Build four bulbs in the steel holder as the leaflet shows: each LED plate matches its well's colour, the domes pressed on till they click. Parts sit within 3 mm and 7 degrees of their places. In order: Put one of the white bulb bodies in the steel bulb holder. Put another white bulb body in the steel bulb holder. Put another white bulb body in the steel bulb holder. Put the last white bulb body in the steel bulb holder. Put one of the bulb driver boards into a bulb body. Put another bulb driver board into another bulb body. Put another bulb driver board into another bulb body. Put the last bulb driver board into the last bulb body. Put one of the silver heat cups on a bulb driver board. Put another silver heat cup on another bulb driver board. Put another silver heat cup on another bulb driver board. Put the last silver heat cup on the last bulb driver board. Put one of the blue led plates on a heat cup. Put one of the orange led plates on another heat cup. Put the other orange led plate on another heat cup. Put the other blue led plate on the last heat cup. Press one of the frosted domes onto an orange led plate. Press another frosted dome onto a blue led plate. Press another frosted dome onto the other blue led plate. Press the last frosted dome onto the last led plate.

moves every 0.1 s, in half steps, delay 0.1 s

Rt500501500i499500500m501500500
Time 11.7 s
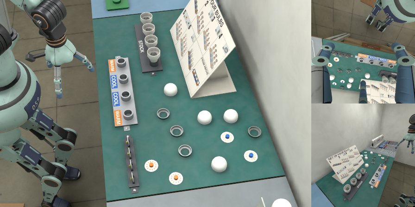C552 R422734469501600500514500599142t500418647i571541647m429541647e353634505

R505504513500506500500t500512500i490494500m510494500
R513510534500516500500
R524516558500522500500t500511499i491495499m509495499
R534522578500524500500t500507499i491495499m509495499
R539526591500524500500t500506500i490495500m510495500
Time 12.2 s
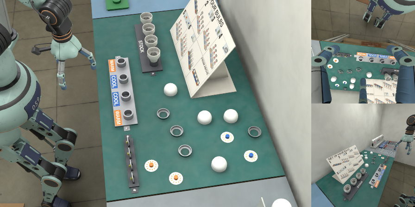C552 R426737479500600500527500596121t500431647i560534647m440534647e353634504

R541528594502524499500t500505500i490494500m510494500
R540528592502522499500t500506500i489494500m511494500
R538528593502522499500t500507500i490494500m510494500
R539528595502524499500t500508500i490494500m510494500
R540528592502524499500t500508500i490494500m510494500
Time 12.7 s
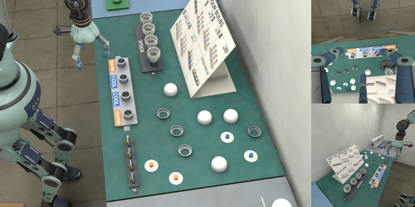C552 R437745505500600499547501588092t500441646i544526647m456526647e363635500

R540528592503524498500t500508500i495497500m505497500
R541530594503524498500t500509500i496497500m504497500
R541530594502524499500t500510500i497498500m503498500
R541530594502524499500t500501500
R539530595502524499500t500504500i492495499m508495499
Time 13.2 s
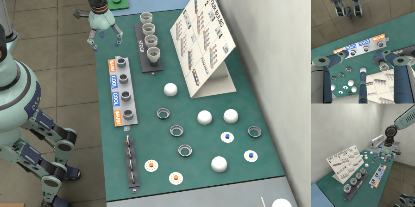C552 R448753530500600499566501575070t500455647i536521647m464521647e380638505

R540530592502522499500t500505500i499499500m501499500
R540530592502522499500t500505500
R540532592502524499500t500501500i500501500m500501500
R541532594502524499500t500502500i501501500m499501500
R540532592502524499500
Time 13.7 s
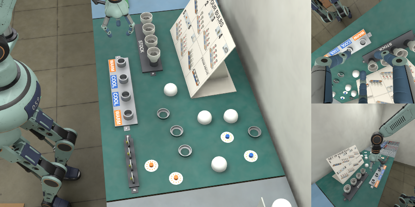C552 R458761556500600499581501558063t500458647i534519646m466519646e396647518

R540532592502524499500
R540532592502524499500
R540534592502524499500
R539536591502524499500
R540536592503524498500
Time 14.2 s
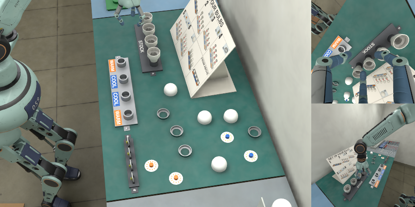C552 R469770582499600499593501538063t500460647i534520646m466520646e409662534

R541536590503522498500
R540540588502522499500
R539544586501524497500
R531542572501518497500
R521536548
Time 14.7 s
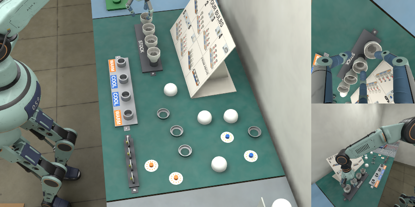C552 R479781606500600499599500517063t500460647i534520646m466520646e418684551

R512524525
hold
R503500501
hold
hold
hold
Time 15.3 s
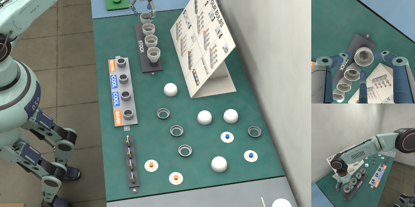C552 R481785611500600500599500516063t500460647i534520646m466520646e420694556

hold
R503506501
R503510501
R503512501499500503500
R503512501
R503522501
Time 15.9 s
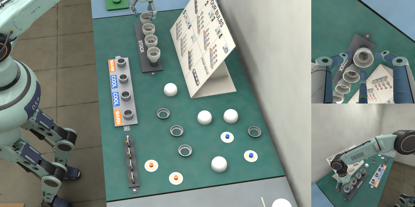C552 R482787611499600500599501516063t500460647i534520646m466520646e421696556

R500530500
R500522500
R500506500
hold
hold
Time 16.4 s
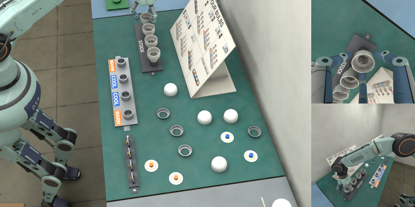C552 R482791611499600500599501516063t500460647i534520646m466520646e421699557

Rt500506500i495497500m505497500
Rt500501500i498499500m502499500
Rt500505499i494496499m506496499
Rt500505500i496498500m504498500
Rt500505500i496498500m504498500
Rt500499500i501500500m499500500
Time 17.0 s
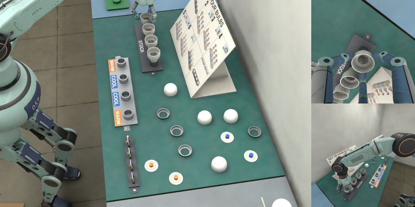C552 R482791611499600500599501516053t500465646i530517646m470517646e421699557

Rt500502499i496497499m504497499
Rt500506498i492495497m508495497
R500496500t500509498i489494497m511494497
R500474500
R499448498
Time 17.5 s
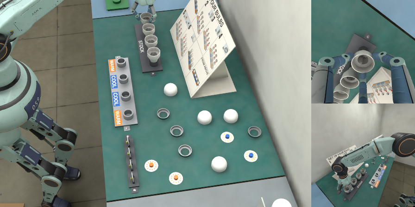C552 R482790611499600500599501516050t500466646i528516646m472516646e421698557

R495420491
R490406478i490494497
R478420450
R466442422500502500500
R456466405
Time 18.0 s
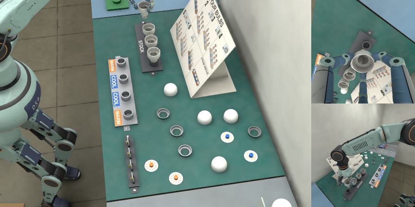C552 R479771606500600500599500516049t500466646i528516646m472516646e417683551

R453490400
R453506400
R452516398
R453524400
R455530403
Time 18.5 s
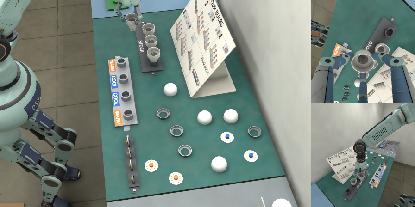C552 R467769579500600501599500515049t500466646i528517646m472516646e408660533

R457540407
R460546417
R470546437
R482538462
R493524483
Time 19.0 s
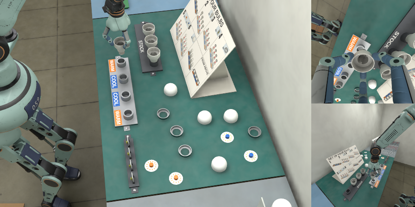C552 R456780555500600500599500515049t500466646i528517646m472516646e406654523

hold
R500500500
hold
Ri491493497m509494497
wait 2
R501506502500496500500
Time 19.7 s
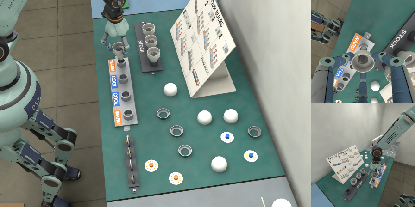C552 R455783553500600500599500515049t500466646i528516646m472516646e407655523

R501516502500492500500
R501526502
R500532500
R500530500
R500524500
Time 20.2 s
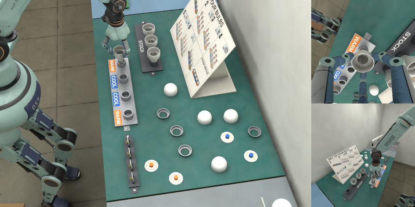C552 R456789553500600500598500518049t500466646i528516646m472516646e409658525

R500514500
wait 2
Rt500506498i493495498m506496498
Rt500502499i498498499m502499499
Rt500499500i501501500m499501500
Rt500497500i503502500m497502500
Rt500495500i504502500m496502500
Rt500495500i505503500m494503500
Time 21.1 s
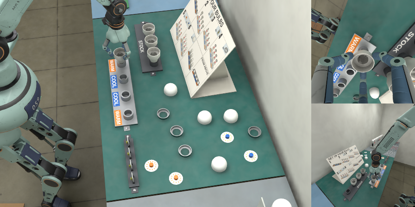C552 R456792553500600500598500518054t500464646i530518646m470517646e411660526

Rt500497500i504502500m496502500
hold
R500496500
R500476500
R506454506
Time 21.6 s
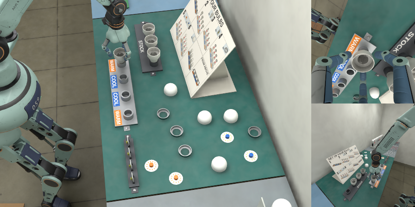C552 R456791553500600500598500518063t500460646i534520646m466520646e411660525

R524448530
R542454556
R558468575500502500500
R565482583
R564492585
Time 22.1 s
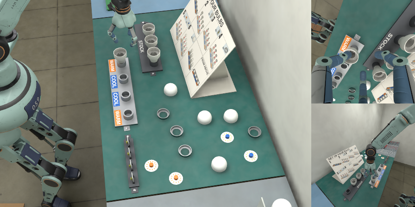C552 R464779564500600500598500518063t500460646i535520646m466520646e410659528

R564500585501502497500
R564510585
R560520579502502499500
R546530559
R526532533
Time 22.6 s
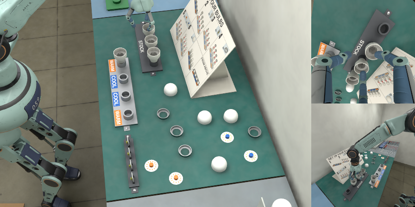C552 R481780588500600500599500516063t500460646i535520646m466520646e419677542

R511520515
hold
hold
hold
R502500499
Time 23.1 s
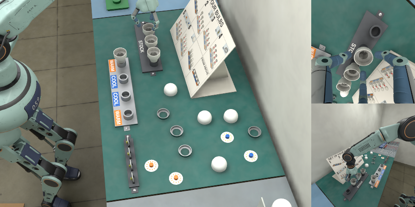C552 R484785592500600500599500516063t500460646i535520646m466520646e422684545

hold
hold
hold
R500510500
R501520502498500501500
R503530501
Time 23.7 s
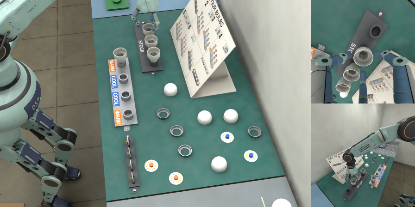C552 R485786592500600500599500516063t500460646i535520646m466520646e422684545

R500534500
R500522500
hold
hold
Rt500506500i495497500m505497500
Rt500512500i490494500m510494500
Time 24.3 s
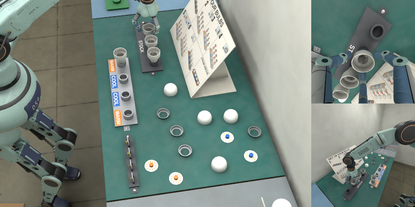C552 R485791592500600500599500516063t500460646i535520646m466520646e423688546

Rt500508500i493496500m506496500
Rt500503499i495497499m504498499
Rt500505498i492495497m508496497
Rt500508497i489494496m511494496
R500496500
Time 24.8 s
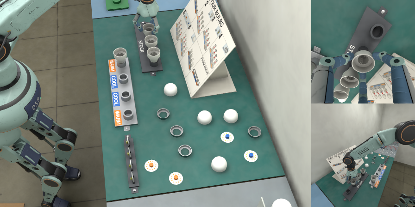C552 R485791592500600500599500516050t500467646i529517646m471516646e423688546

R500478500
R500454500
R498428497
R495414487
R483422459
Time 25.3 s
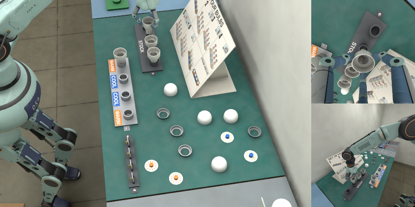C552 R485779592500600500599500516049t500467646i529517646m472516646e421683545

R470444429
R465464412
R462480407
R460492408
R459500406
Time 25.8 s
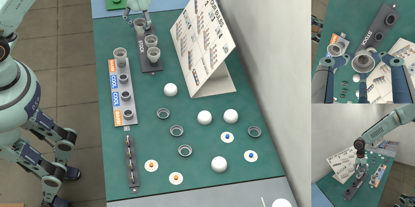C552 R476768571501600500599499516049t500467646i529517646m472516646e413664531

R460506403
R461512405
R460520408
R461526409
R465538416
